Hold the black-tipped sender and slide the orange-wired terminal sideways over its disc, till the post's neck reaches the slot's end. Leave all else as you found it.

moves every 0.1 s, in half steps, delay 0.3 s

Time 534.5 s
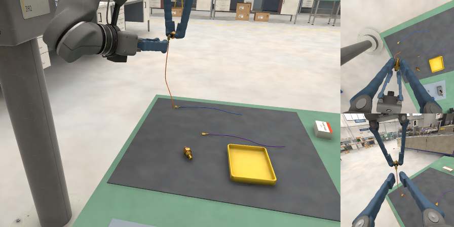C527 R497539428566521572574500433014e456462436 L506534437496600496573500432016e462487507

hold
hold
hold
R512502516508500508500e500504515
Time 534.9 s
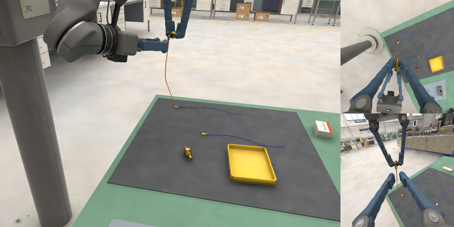C527 R497539428566521572574500432014e456462436 L506534437496600496573500432016e462487507

R523504531513500514500e498508529
R527506537513500514500e498512537
R524506532e498514537
R517506521
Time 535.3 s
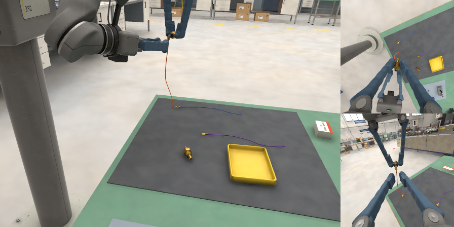C527 R499539430565521573574504433014e456463438 L506534437496600496573500432016e462487507

hold
hold
hold
R502500501
